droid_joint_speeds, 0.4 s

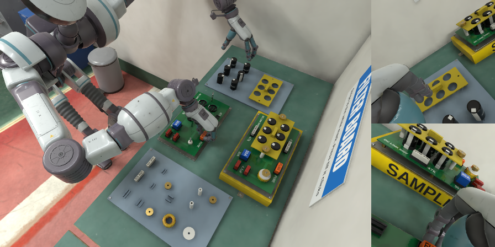R joints 122 25 -83 101 52 -88 78, 799 55 851, -3 1 -100, 100 -5 -3, 10, tips 21 42 152, 35 71 155, 8 72 154. L joints 19 110 19 108 90 -50 31, 721 487 973, 0 -1 -100, -100 0 0, 119, tips 21 14 152, 30 -130 154, 6 -130 154. Torso joints 267. Base. Camera 1031 -477 1721, -31 50 -81, 84 54 2

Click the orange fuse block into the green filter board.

[0.01, 0.00, 0.01, 0.00, 0.01, -0.01, -0.01, 0.90, -0.011, -0.084, 0.034, 0.010, 0.047, 0.018, 0.002, 0.044, 0.020, 0.00, 0.00, 0.00, 0.00, 0.00, 0.00, 0.00, 0.00, 0.000, 0.000, 0.000, 0.000, 0.000, 0.000, 0.000, 0.000, 0.000, 0.001, 0.000, 0.000, 0.000]
